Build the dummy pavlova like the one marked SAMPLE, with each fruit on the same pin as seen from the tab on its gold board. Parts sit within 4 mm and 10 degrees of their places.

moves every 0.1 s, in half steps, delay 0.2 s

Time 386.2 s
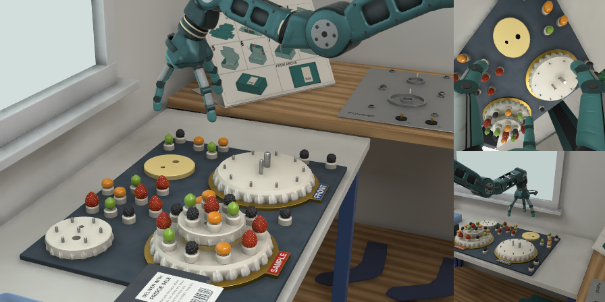C524 R485620592510599505599491487148t500416653i573542653m427542653e550569550

R498496508496516509500
R498498505498508504500
hold
R500498500500500500500
hold
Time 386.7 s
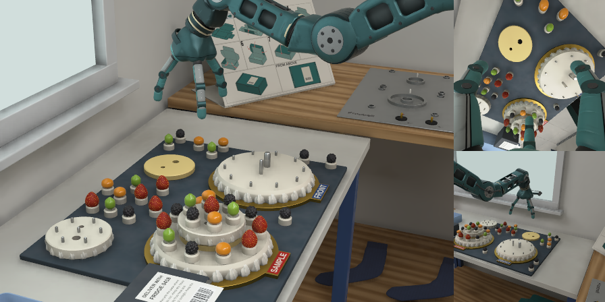C524 R484619594500600500596500470148t500416653i573542653m427542653e553572551

hold
B504500500
B515500500
R498502501 B530500500
B541500500
B543500500
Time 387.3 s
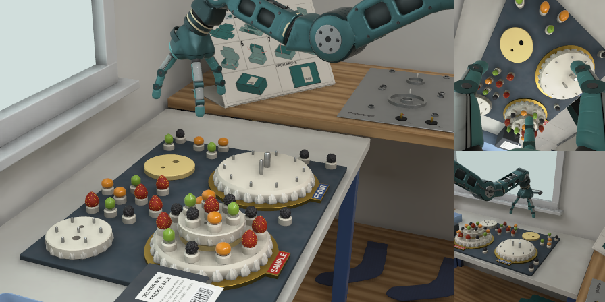C524 R482617595500600500596500471148t500416653i573542653m427542653e552572552

B533500500
B516500500
hold
hold
hold
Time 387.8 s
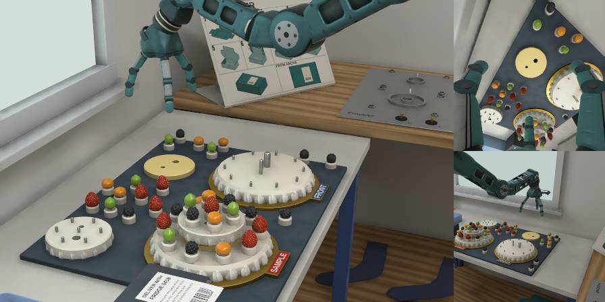C524 R467620607501600499596499471148t500416653i573542653m427542653e538572562

hold
hold
hold
hold
hold
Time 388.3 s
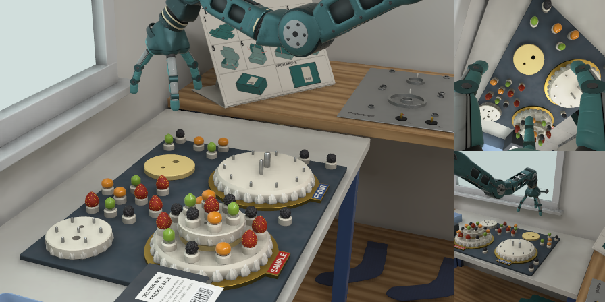C524 R469619605500600500596500471148t500416653i573542653m427542653e539572562

hold
hold
R498516504t500505500i496498500m504498500
R497532506
R500538504i496498500m504498500
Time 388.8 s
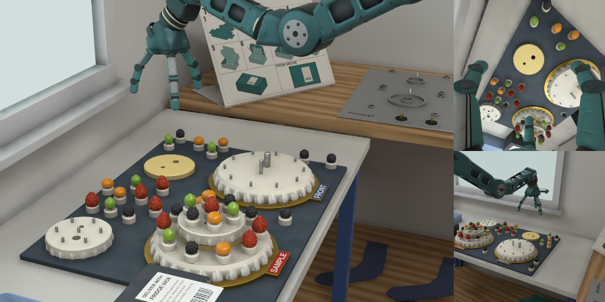C524 R469618605500600500596500471148t500416653i573542653m427542653e538572562

R503530501t500503500i497498500m503498500
R503516501t500501500i499500500m501500500
Rt500507502i490494503m510494503
Rt500500499i499499500m501499500
R498502501t500504501i494496501m506496501
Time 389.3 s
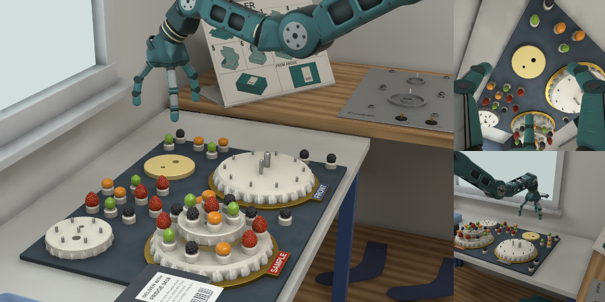C524 R469625606500600500596500471139t500422653i567539653m433539653e539573562

Rt500498499i503502498m497502498
R502510499t500506501i494496501m506496501e502512499
R502522499t500498499i504502498m496502498e502526499
R502538499t500498499i503502499m497502499e502540499
R500550500e502546499
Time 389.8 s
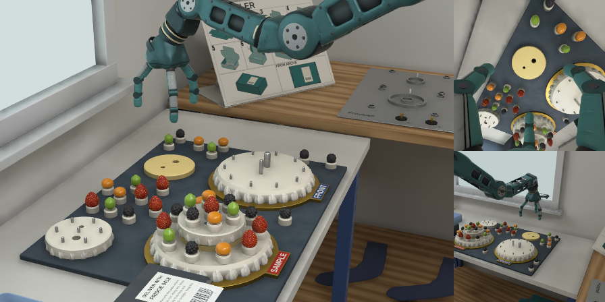C524 R469627606500600500596500471127t500427653i561535654m439535654e539574562

R498558501e502548499
R498554501e500548500
R500548500e500548500
R500546500e502548499
R500546500e502548499
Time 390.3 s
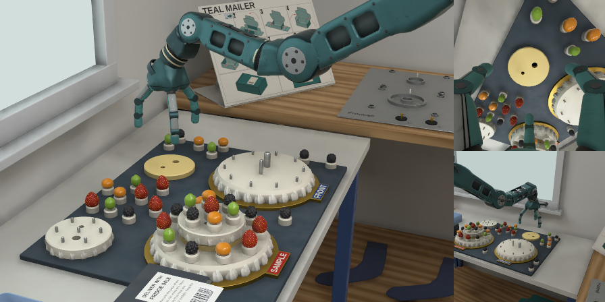C524 R469641606500600500596500471135t500424652i565538653m435538653e539587562

R500540500e500548500
R500526500e500540500
hold
hold
hold
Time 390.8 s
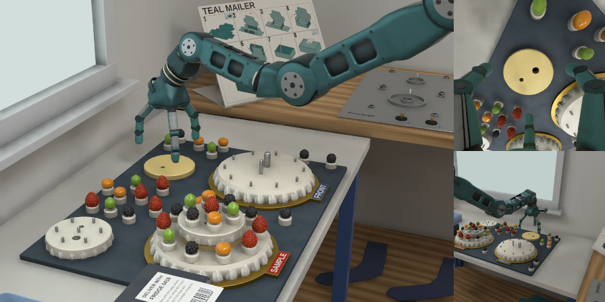C524 R469650606500600500596500471135t500424652i565538653m435538653e539597562

hold
hold
R500514500500502500500
R498528501
R498550501
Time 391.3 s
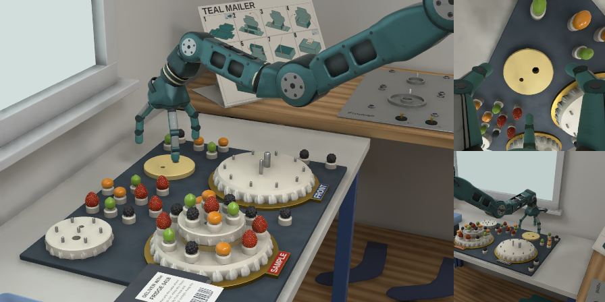C524 R469649606500600500596500471135t500424652i565538653m435538653e539597562

R497562502
R498556501
R498538501
R498518501
hold
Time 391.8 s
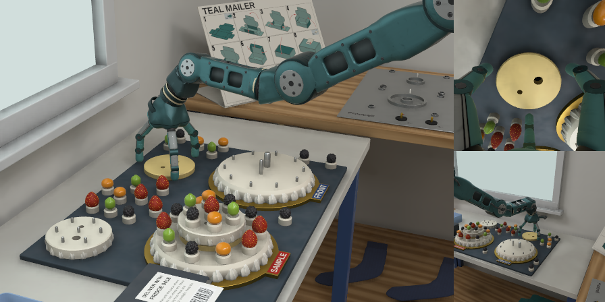C524 R469662606500600500595500470135t500424652i565538653m435538653e538596562

R500500500
hold
Rt500505500i498499500m502499500
Rt500507500i496498500m504498500
hold
Ri496498500m504498500
Ri496498500m504498500
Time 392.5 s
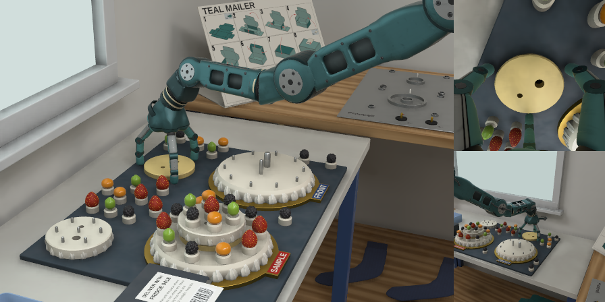C524 R469663606500600500595500470130t500428652i564537653m436537653e538596563

Rt500501500i496498500m504498500
Rt500502500i496498500m504498500
Rt500503500i496498500m504498500
Rt500503500i496498500m504498500
Rt500499500i499500500m501500500
Rt500505501i492495501m508496501
Rt500511501i484491501m515491501
R502498499t500517501i479488500m521488500
R503492498
R508480498500498500500
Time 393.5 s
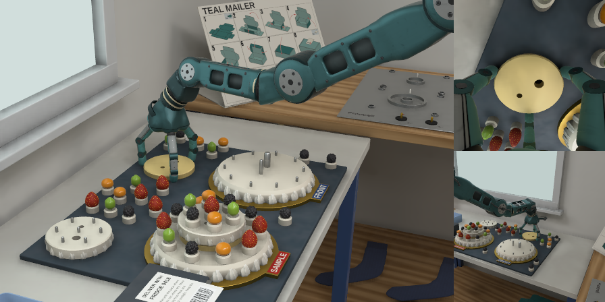C524 R469663606500600500595500470115t500433653i556533653m444532653e538596563

R524460493500494500500i480488500
R545444486500490500500
R570432477500486500500
R586428469500482500500
R604436464500480500500
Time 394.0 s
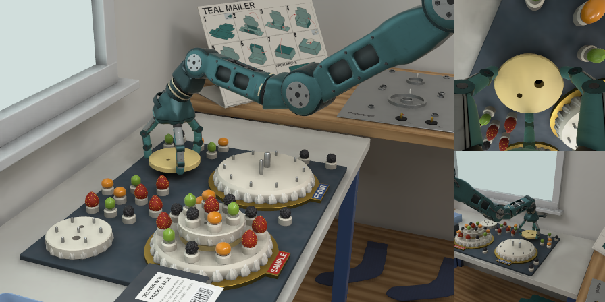C524 R473656605500600500596500473114t500434653i556532653m444532653e543603560

R618450461499478498500
R626470458498476497500
R625486457498476497500
R613498461499480498500
R599504467499484498500
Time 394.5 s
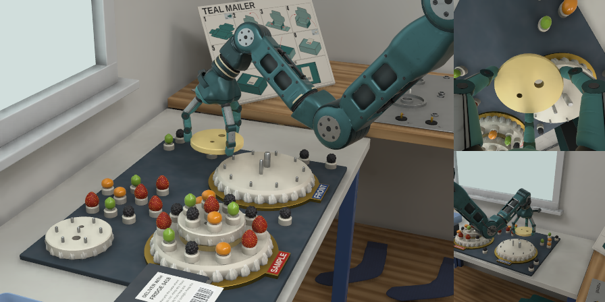C524 R500642596499600501600501491114t500434653i556532653m444532653e560618555

R573510475499488498500
R546514483497492499500
R523512492
hold
R500502500499500498500
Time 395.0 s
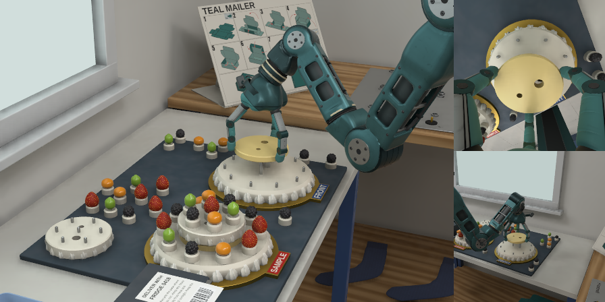C524 R522643588499600501600501504113t500434653i556532653m444532653e573626548

R500500500
hold
R500500500
R501502502
R501504502
R501508502
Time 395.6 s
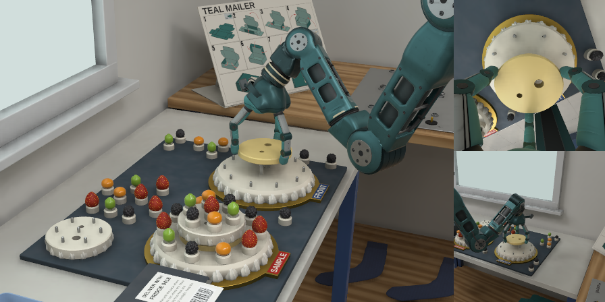C524 R523644588500600500600500504113t500434653i556532653m444532653e574627548

R500512500
R500512500
R500512500
R500510500
R500510500
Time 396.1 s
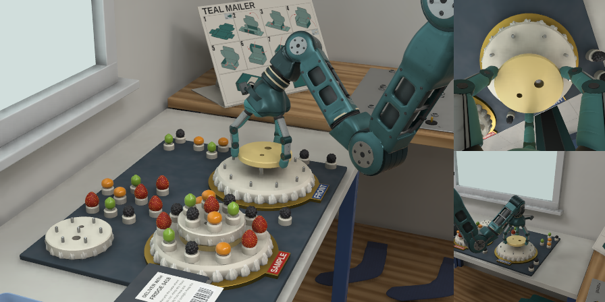C524 R523647588500600500600500504113t500434653i556532653m444532653e575627547

R500510500
R500512500
R500512500
R500512500
R500512500
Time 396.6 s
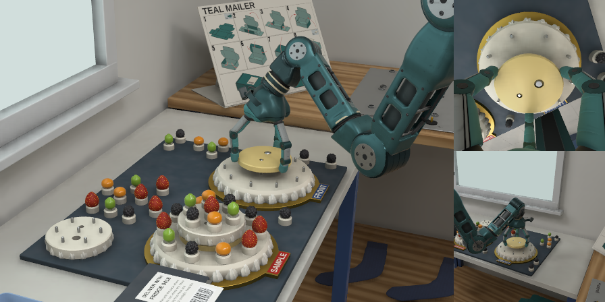C524 R523650588500600500600500504113t500434653i556532653m444532653e576628546

R500512500
R500510500
R500510500
R500510500
R500510500
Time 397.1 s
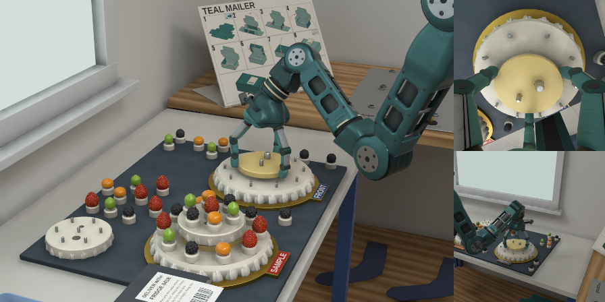C524 R523653588500600500600500504114t500434653i556532653m444532653e577628544

hold
Ri480487500m520487500
hold
Ri480487500m520487500
R500500500i480487500m520487500
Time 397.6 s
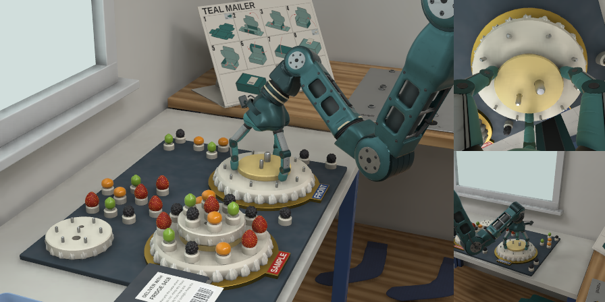C524 R523654588500600500600500504113t500434653i556532653m444532653e577628544

Ri480487500m520487500
Ri480487500m519487500
Ri480487500m519487500
Ri480487500m519487500
Ri480487500m519487500
Ri480487500m519487500
Ri480487500m519487500
Rt500511500i485490500m515490500
Rt500504500i495497500m505497500
Rt500499500i501500500m499500500
Rt500499500i501501500m499501500
Rt500498500i501501500m499501500
Rt500498500i502501500m498501500
Rt500495500i504502500m496503500
Rt500496500
Rt500498500
hold
R500498500
R500490500
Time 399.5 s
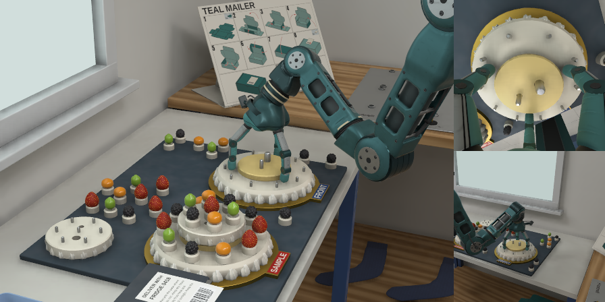C524 R523654588500600500600500504126t500428653i561536653m439535653e577628544

R499476498
R488452491500496500500
R469428478500490500500
R442408459505482504500
R418396441507476508500
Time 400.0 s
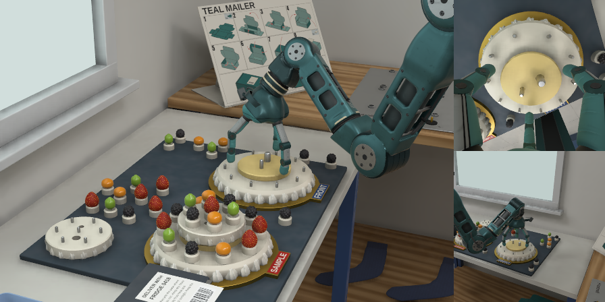C524 R521645586500600500600500508126t500428653i562536653m439535653e573626547

R397392425506470510500
R385394416506468510500
R381410411504468507500
R379428412499470503500
R377454413496472493500
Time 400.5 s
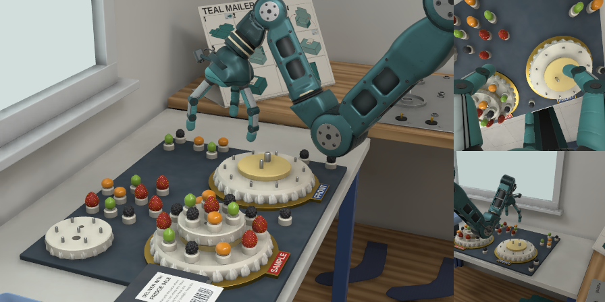C524 R495619567492600505594506533126t500428653i562536653m439535653e550615549

R375476414495476487500
R375492414495478487500
R378498415496480493500
R378500415499480498500
R381502416498482501500
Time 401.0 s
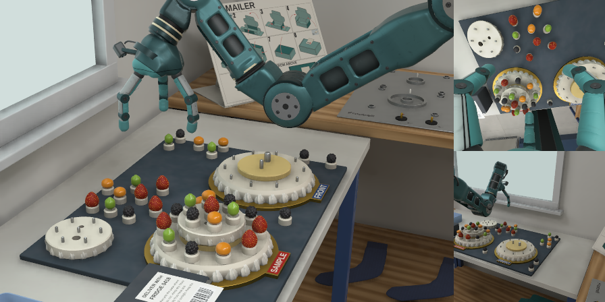C524 R466613547500600500586500551126t500428653i562536653m439535653e531600542

R393502425499486503500
R407502438499490503500
R430502454500492504500
R454502471
R475504489
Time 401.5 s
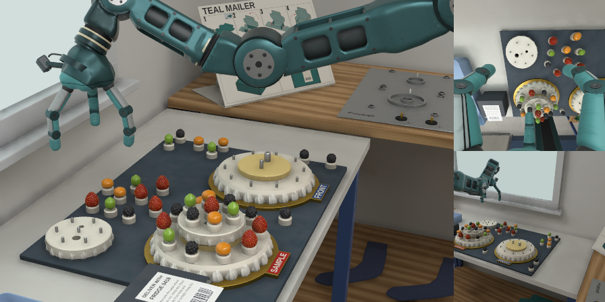C524 R440612527502600500579499562126t500428653i562536653m439536653e516577531

hold
R498502504500500500500
hold
hold
hold
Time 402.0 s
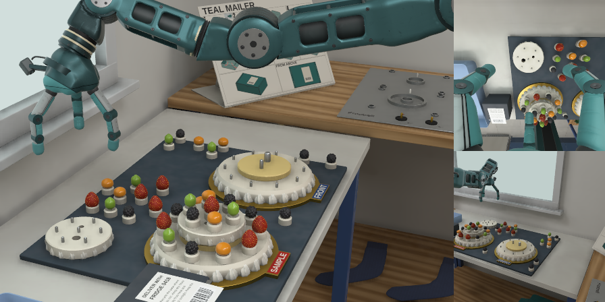C524 R435613525501600500578499563126t500428653i562536653m439536653e513568529

R500504500
R500516500e500520500
R502530499e500536500
R500544500e500548500
R498550501e501550502
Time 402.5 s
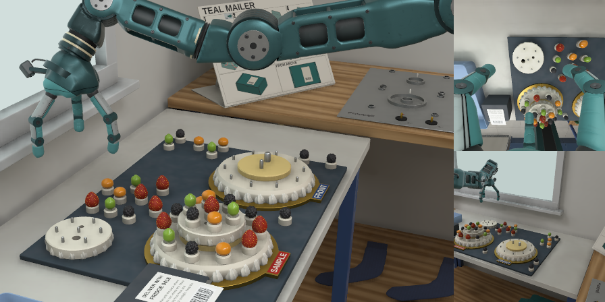C524 R435616525500600500578500563126t500428653i562536653m439536653e513572529

R500562500e503556501
R501558502e503554501
R500550500e500550500
R500546500e500548500
R500548500e500550500
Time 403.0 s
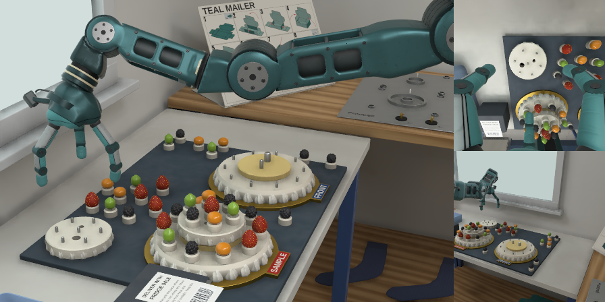C524 R435630525500600500578500563126t500428653i562536653m439536653e513585529

R500546500e500550500
R500546500e500548500
R500548500e500548500
R500548500e500550500
R500544500e500548500
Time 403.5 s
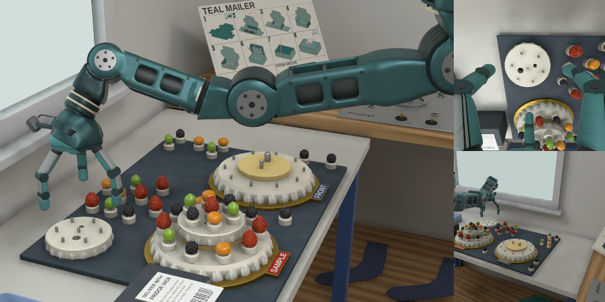C524 R435643525500600500578500563126t500428653i562536653m439536653e513597529

R500534500e500544500
R500522500e500528500
hold
hold
hold
